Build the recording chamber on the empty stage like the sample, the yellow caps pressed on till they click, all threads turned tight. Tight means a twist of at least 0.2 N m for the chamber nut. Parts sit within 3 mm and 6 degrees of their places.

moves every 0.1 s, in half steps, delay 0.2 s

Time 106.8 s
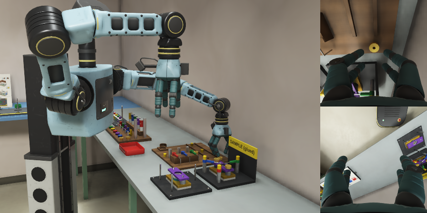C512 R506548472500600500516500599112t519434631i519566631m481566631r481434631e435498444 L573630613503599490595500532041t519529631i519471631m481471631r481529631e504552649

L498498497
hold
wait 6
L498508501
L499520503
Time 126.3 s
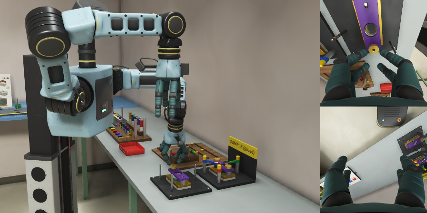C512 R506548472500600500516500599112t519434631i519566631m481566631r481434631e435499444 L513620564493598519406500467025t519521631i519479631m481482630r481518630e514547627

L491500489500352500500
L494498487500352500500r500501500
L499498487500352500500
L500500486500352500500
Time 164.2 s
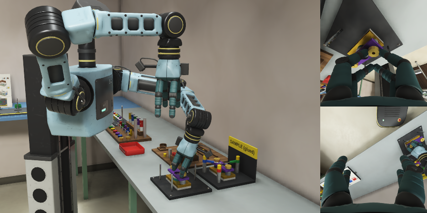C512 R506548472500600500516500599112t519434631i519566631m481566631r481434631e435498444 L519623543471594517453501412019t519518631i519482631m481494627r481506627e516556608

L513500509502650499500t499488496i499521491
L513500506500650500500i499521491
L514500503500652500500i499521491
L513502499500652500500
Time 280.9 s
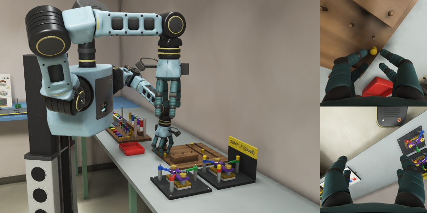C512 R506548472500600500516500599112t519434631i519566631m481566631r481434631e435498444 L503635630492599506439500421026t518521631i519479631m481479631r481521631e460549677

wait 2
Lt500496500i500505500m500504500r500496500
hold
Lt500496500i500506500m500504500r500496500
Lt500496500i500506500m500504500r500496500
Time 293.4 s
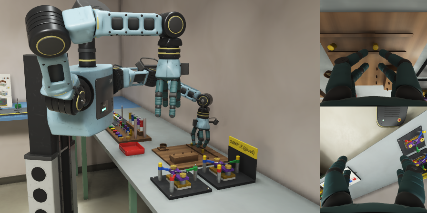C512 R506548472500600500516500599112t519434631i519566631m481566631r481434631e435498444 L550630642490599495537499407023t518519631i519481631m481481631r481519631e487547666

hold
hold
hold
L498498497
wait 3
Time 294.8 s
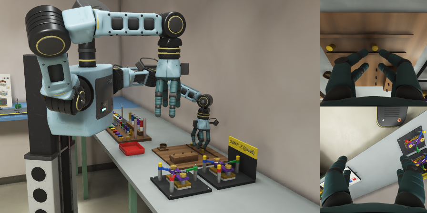C512 R506548472500600500516500599112t519434631i519566631m481566631r481434631e435498444 L550631641490599496538500407023t518519631i519481631m481481631r481519631e487548666

L499522498
L497520499
hold
hold
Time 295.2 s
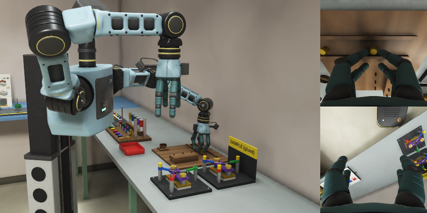C512 R506548472500600500516500599112t519434631i519566631m481566631r481434631e435498444 L550635640490599496538500407023t518519631i519481631m481481631r481519631e489549665

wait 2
Lt500496500i500505500m500505500r500495500
hold
Lt500495500i500505500m500505500r500495500
Lt500495500i500505500m500506500r500495500
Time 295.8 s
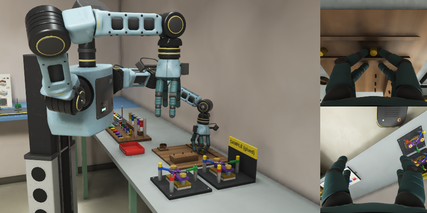C512 R506548472500600500516500599112t519434631i519566631m481566631r481434631e435498444 L550636640490599496538500407021t518519631i519481631m481481631r481519631e489549665

Lt500495500i500505500m500505500r500495500
Lt500499500i500502500m500502500r500499500
Lt500496498i500508497m500506497r500494497
Lt500493496i500514493m500511494r500489494
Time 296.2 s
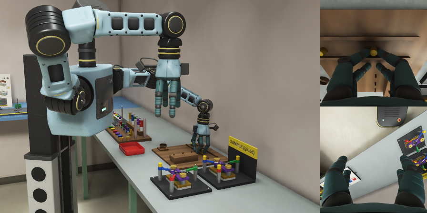C512 R506548472500600500516500599112t519434631i519566631m481566631r481434631e435498444 L550636640490599496538500407012t518514631i519486632m481488631r481513631e489549665

Lt500490495i500517492m500514493r500486493
Lt500491496m500510495
L499496498t500490496m500509496
L499488498t500492497i500513494m500507497r500493497
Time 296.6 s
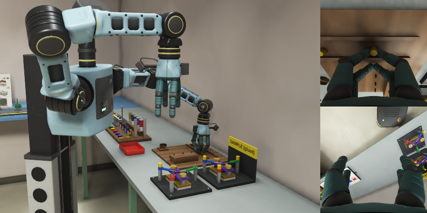C512 R506548472500600500516500599112t519434631i519566631m481566631r481434631e435498444 L550636640490599496538500407009t518513630i519488631m481494628r481506628e489549665

L498474497t500495499i500508497m500502500r500498500
L495456496t500496499i500507498m500501500r500499500
L489444479
L476440449
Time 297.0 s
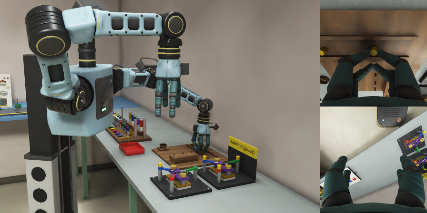C512 R506548472500600500516500599112t519434631i519566631m481566631r481434631e435498444 L550635640490599496538500407009t518513630i519488630m481494628r481506628e489549665

L465448416i500508497
L455464389t500494498i500510496m500504498r500496498
L451478375t500493497i500512495m500506497r500494497e522490486
L446486368t500492497i500513494m500507497r500493497e532492479
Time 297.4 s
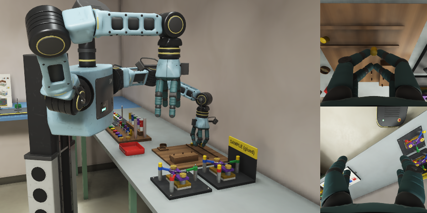C512 R506548472500600500516500599112t519434631i519566631m481566631r481434631e435498444 L547626633491599496538500407010t518513630i519487631m481493629r481507629e487547667

L445488366t500491497i500515494m500508496r500492496e537492472
L443488368t500490497i500516493m500510496r500490496e542496466
L443488368e548496457
L443488368e555496445
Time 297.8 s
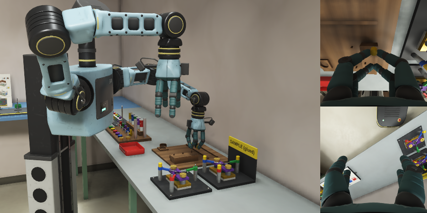C512 R506548472500600500516500599112t519434631i519566631m481566631r481434631e435498444 L539623612491600496538500407009t518513630i519488631m481494629r481506628e491545664

L445490366t500491496m500509495e559492436
L445490366
L445490366
L443488368
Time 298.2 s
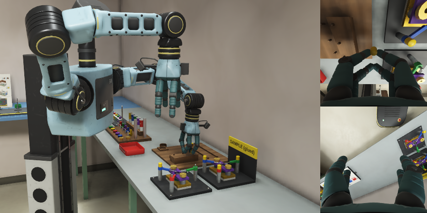C512 R506548472500600500516500599112t519434631i519566631m481566631r481434631e435498444 L531621590491600497538500407008t518512631i519488631m481494629r481506629e499544656

L445490369
L445490369
L446490368
L445488366e535500385
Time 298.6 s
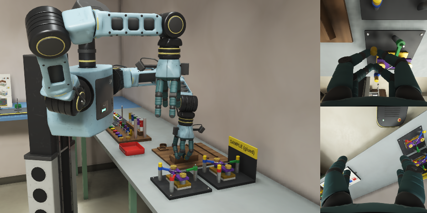C512 R506548472500600500516500599112t519434631i519566631m481566631r481434631e435499444 L522619568491600497538500407008t518512630i519488631m481494629r481506629e509544641

L448488374e526498381
L451490384
L460492404
L469494430
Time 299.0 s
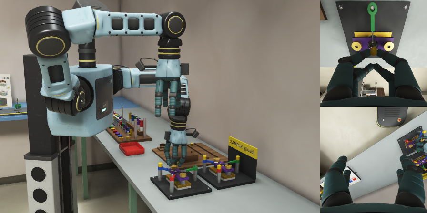C512 R506548472500600500516500599112t519434631i519566631m481566631r481434631e435498444 L513618546490599497538501407008t518512630i519488631m481494629r481506629e516544622

L480496458
L490498480t500494498i500511496m500505498r500496498
Lt500497499i500507498m500501500r500499500
hold
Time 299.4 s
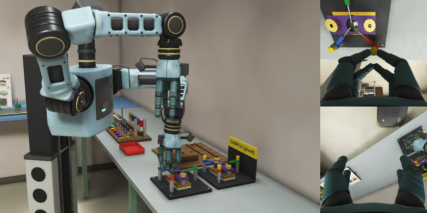C512 R506548471500600500516500599112t519434631i519566631m481566631r481434631e435498444 L508617532490599497538501407008t518512630i519488631m481494629r481506629e517544609

hold
Li500508497
hold
L498498504
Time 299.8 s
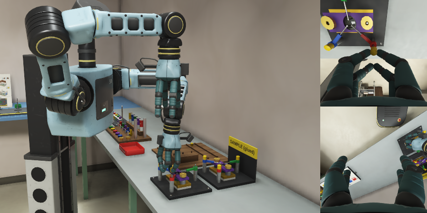C512 R506548472500600500516500599112t519434631i519566631m481566631r481434631e435498444 L507617531490599496538500407010t518513631i519487631m481493629r481507629e517545608

L499498506
hold
hold
L499500503
hold
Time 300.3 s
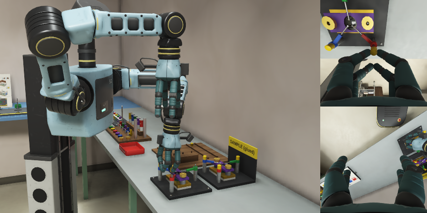C512 R506548472500600500516500599112t519434631i519566631m481566631r481434631e435498444 L507616531490599496538500407009t518513631i519487631m481493629r481507629e517545608

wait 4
L498506501502500503500
L498512501503500505500
L498514501
L498514501
L498512501
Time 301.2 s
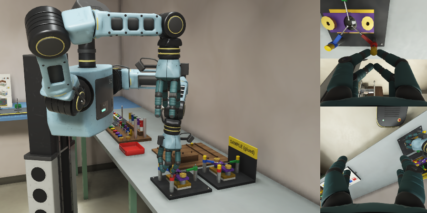C512 R506548472500600500516500599112t519434631i519566631m481566631r481434631e435498444 L507617531489599497538501407009t518513631i519487631m481493629r481507629e517545608

L497514502
L497514502
L498514501
hold
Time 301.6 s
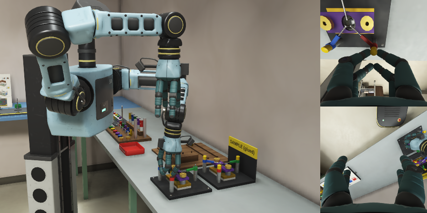C512 R506548472500600500516500599112t519434631i519566631m481566631r481434631e435498444 L507620531488599497538502407009t518513631i519487631m481493629r481507629e517547607

hold
hold
Lt500497499i500506497m500501499r500499499
Lt500499500i500502500
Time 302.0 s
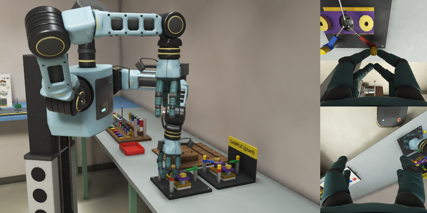C512 R506548472500600500516500599112t519434631i519566631m481566631r481434631e435498444 L507622531488599497538502407009t518513631i519487631m481493629r481507629e517548607

Lt500501500i500499500m500499500r500501500
Lt500503500i500497500m500497500r500503500
Lt500504500i500497500m500496501r500504501
Li500497500m500497500r500503500
Lt500501500m500495501r500505501
Li500499500m500495501r500505501
L498496504m500495501r500505501
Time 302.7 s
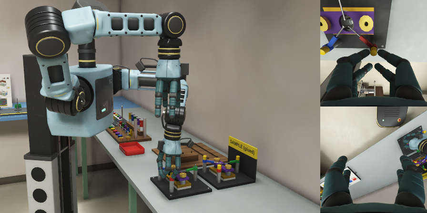C512 R506548472500600500516500599112t519434631i519566631m481566631r481434631e435498444 L507622531488599497538502407017t518517631i519484631m481490630r481510630e517548607

L498486504m500496501r500504501
L499474503
L501468502497500502500
L502470503494500502500
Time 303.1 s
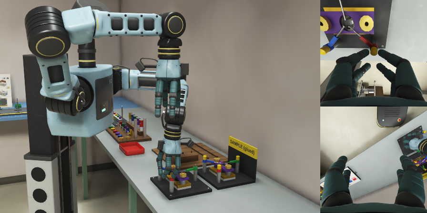C512 R506548472500600500516500599112t519434631i519566631m481566631r481434631e435498444 L507621531488599497538502407018t518517631i519483631m481485631r481515631e517547607

L502478503m500499500r500501500
hold
hold
hold
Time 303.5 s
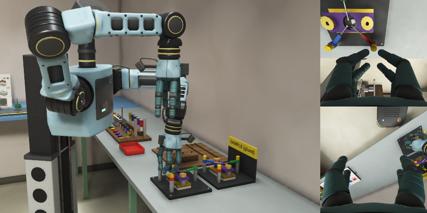C512 R506548472500600500516500599112t519434631i519566631m481566631r481434631e435498444 L508616531487599495538500407018t518517631i519483631m481484631r481516631e517545609

hold
Lt500496500i500506500m500505500r500495500
hold
Lt500496500
Lt500496500i500506500m500505500r500495500
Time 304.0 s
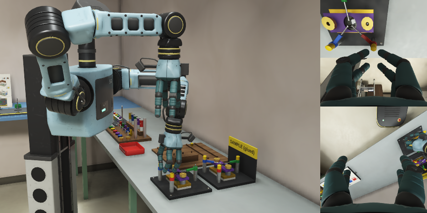C512 R506548472500600500516500599112t519434631i519566631m481566631r481434631e435498444 L508616531487599495538500407016t518516631i519484631m481484631r481516631e517545609

Lt500496500i500506500m500505500r500495500
Lt500496500i500506500m500505500r500495500
Lt500496500i500505499m500505500r500495500
Lt500496500m500505500r500495500
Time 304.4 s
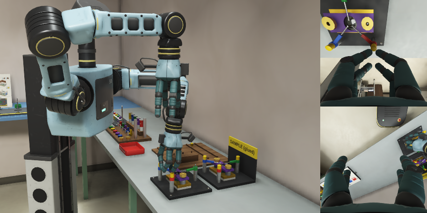C512 R506548472500600500516500599112t519434631i519566631m481566631r481434631e435498444 L508616531487599495538500407004t518511631i519491631m481490631r481510631e517545609

L499502503t500495500i500502500
L499506503t500491496i500516493m500514493r500486493
L499512503t500485492i500524487m500523487r500477487
L498514501t500492496i500515493m500514493r500486493
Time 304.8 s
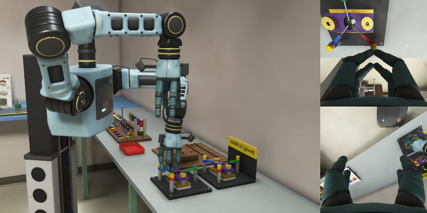C512 R506548472500600500516500599112t519434631i519566631m481566631r481434631e435498444 L508616531487599495538500407000t518507631i519494631m481493632r481507632e517545609

L497516502t500497499i500506498m500506498r500494498
L498518501t500498499m500505498r500495498
L498522501t500498499m500505498r500495498
L500526500t500495498i500509496m500509496r500491496
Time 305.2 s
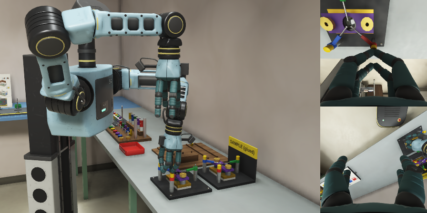C512 R506548472500600500516500599112t519434631i519566631m481566631r481434631e435498444 L508618531487599495538500407000t518506631i519495631m481494631r481506631e517546609

L500528500i500509496
hold
Li500510497
Lt500494498
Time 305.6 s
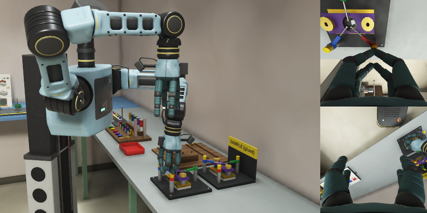C512 R505548472500600500516500599112t519434631i519566631m481566631r481434631e435498444 L508618532489599495538500407000t518507631i519495630m481494631r481506631e517546609

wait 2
L500518500t500495498i500508498m500507496r500493496
L500510500t500502499i500499500m500499498r500501498
L500500500t500509500i500490501m500490499r500510499
L499488503t500512500i500486501m500487500r500513500
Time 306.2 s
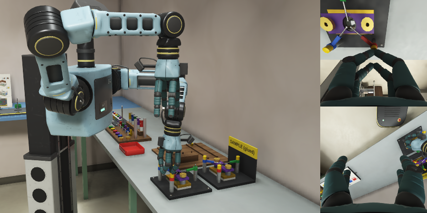C512 R505548472500600500516500599112t519434631i519566631m481566631r481434631e435498444 L508618532489599495538500407000t518507631i519495630m481494631r481506631e517546608

L499472510i500485502
L502460525i500491501
L508472557i500496500
L518490588
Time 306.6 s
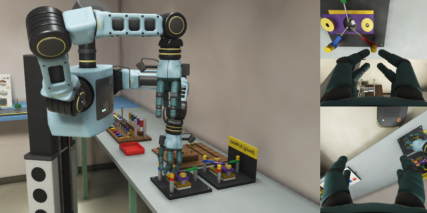C512 R506548471500600500516500599112t519434631i519566631m481566631r481434631e435499444 L508616532488599495538500407020t518518631i519482631m481483631r481517631e517546609

L527508616i500501500
L530514628i500501500
L530516635e465494620
L528518636502500499500
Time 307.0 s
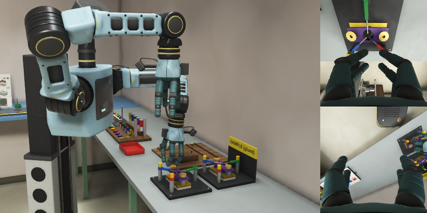C512 R506548472500600500516500599112t519434631i519566631m481566631r481434631e435498444 L511614546488599494538499407022t518519631i519481631m481481631r481519631e516544622

L528518636
L528518636
L531518637
L531516637
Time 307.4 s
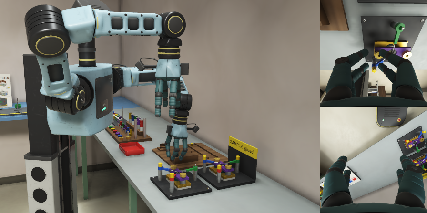C512 R506548472500600500516500599112t519434631i519566631m481566631r481434631e435498443 L516617568488599494538499408022t518519631i519481631m481481631r481519631e509544642

L531518637503500498500
L530518635
L530518635
L530518635
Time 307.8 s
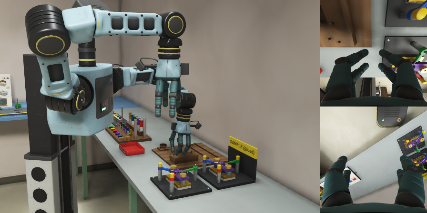C512 R506548472500600500516500599112t519434631i519566631m481566631r481434631e435498443 L522620591488599494538499408022t518519631i519481631m481481631r481519631e497545659

L531518637
L531516637
L531516637
L530516635503500498500
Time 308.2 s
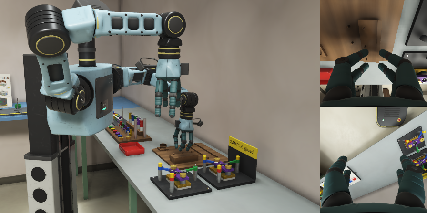C512 R506548472500600500516500599112t519434631i519566631m481566631r481434631e435498443 L527623613489599494538499408022t518519631i519481631m481481631r481519631e484546669

L529516634
L529516634
L529516634
L529516634501500497500
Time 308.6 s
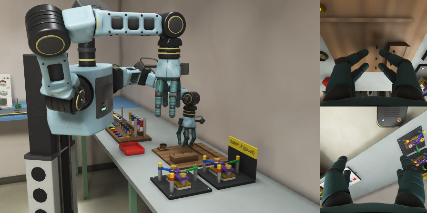C512 R506548472500600500516500599112t519434631i519566631m481566631r481434631e435498443 L532626636489599495538500408022t518519631i519481631m481481631r481519631e475547673

L527514623
L524512608
L520510582503500498500
L513506558
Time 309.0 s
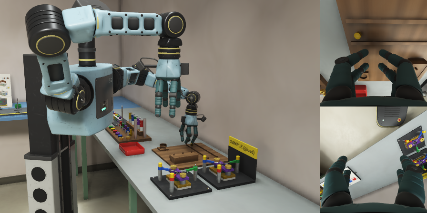C512 R506548472500600500516500599112t519434631i519566631m481566631r481434631e435498443 L537629658490599495538499408022t518519631i519481631m481481631r481519631e472547674

L508502531
hold
hold
hold
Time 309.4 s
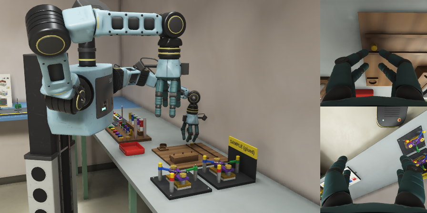C512 R506548472500600500516500599112t519434631i519566631m481566631r481434631e435498443 L539630668490599496538500408022t518519631i519481631m481481631r481519631e473548674

hold
hold
L498498497
L497498495
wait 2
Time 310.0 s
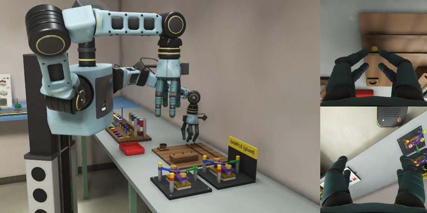C512 R506548472500600500516500599112t519434631i519566631m481566631r481434631e435498443 L539630667490599496538500408022t518519631i519481631m481481631r481519631e473548674

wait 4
L499510498
L496520498
L496526498500502500500
L498526497
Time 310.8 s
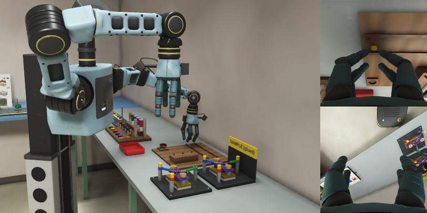C512 R506548472500600500516500599112t519434631i519566631m481566631r481434631e435498443 L539630667490599496538500408022t518519631i519481631m481481631r481519631e473548674

L498522497
L499518498
L497510499
hold
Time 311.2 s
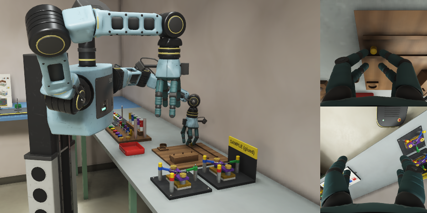C512 R506548472500600500516500599112t519434631i519566631m481566631r481434631e435498443 L539635667490599496537500407022t518519631i519481631m481481631r481519631e475549673

L497500499
hold
hold
Lt500496500i500505500m500505500r500495500
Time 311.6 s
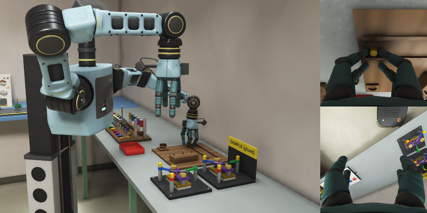C512 R506548472500600500516500599112t519434631i519566631m481566631r481434631e435498443 L539636667490599496537500407022t518519631i519481631m481481631r481519631e475549673

hold
Li500505500m500505500r500495500
Lt500496500i500505500m500505500r500495500
Lt500496500i500505500m500505500r500495500
Lm500505500r500495500
Lt500498499i500506497m500504498r500496498
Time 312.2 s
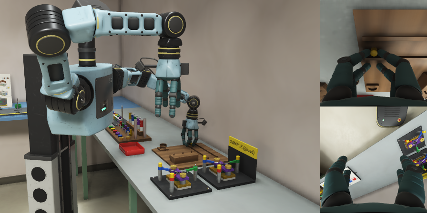C512 R506548472500600500516500599112t519434631i519566631m481566631r481434631e435498443 L539636667490599496537500407013t518515631i519486631m481486631r481514631e475549673

Lt500494497i500512494m500509495r500491495
Lt500491496i500517492m500513493r500487493
Li500515493
L499494498t500490496i500515493
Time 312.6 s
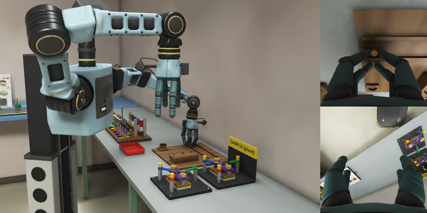C512 R506548472500600500516500599112t519434631i519566631m481566631r481434631e435498443 L539636667490599496537500407010t518514631i519488631m481492630r481508630e475549673

L499486498
L498474494
L497460488
L496454460
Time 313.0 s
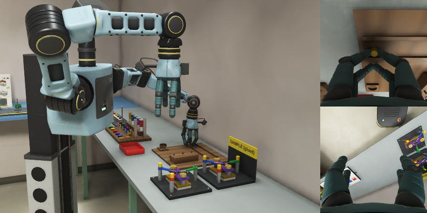C512 R506548472500600500516500599112t519434631i519566631m481566631r481434631e435498443 L539636667490599496537500407009t518513630i519489630m481494628r481506628e475549673

L492460424
L491470389
L488478367
L489482357
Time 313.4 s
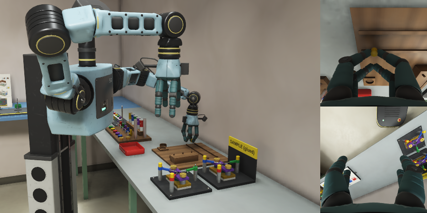C512 R506548472500600500516500599112t519434631i519566631m481566631r481434631e435498443 L539629661490599496538500407009t518513630i519489630m481494628r481506628e473548674

L487482354
L487482354
L487482354e557496470
L488482356
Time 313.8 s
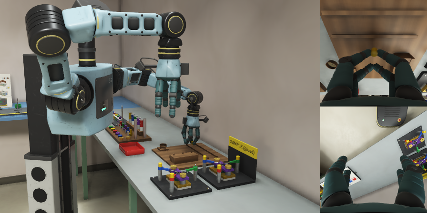C512 R506548472500600500516500599112t519434631i519566631m481566631r481434631e435498443 L537626639490599497537501407009t518513630i519489630m481494628r481506628e477548672

L486482357
L486482357
L485482355
L488482356e578500426
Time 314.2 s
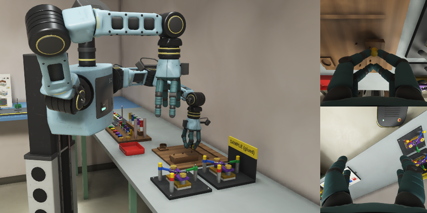C512 R506548472500600500516500599112t519434631i519566631m481566631r481434631e435498443 L536623615490599497538501407009t518513630i519489630m481494628r481506628e487548667

L488482356e577496417
L488482356
L486482357
L487482361
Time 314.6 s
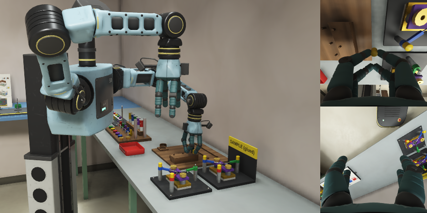C512 R506548472500600500516500599112t519434631i519566631m481566631r481434631e435498443 L534621590490599497537501407009t518513630i519489630m481494628r481506628e500548655

L489484372
L490486395
L491490423
L493492452
